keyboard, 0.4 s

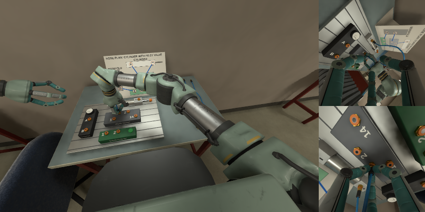R -244 487 401, -6 99 8, -86 -1 -51, 7, tips 0 -12 146, 9 6 146, -11 6 146. L -462 343 368, 62 65 44, -24 -38 89, 44, tips 0 30 147, 26 -15 147, -26 -15 147. Base. Head -10 48. Camera 574, 0 75 67, 100 0 0

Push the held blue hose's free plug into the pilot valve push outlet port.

R> r10 s7 z3 thumb 0 -16 8 index 20 11 12 middle -21 12 13
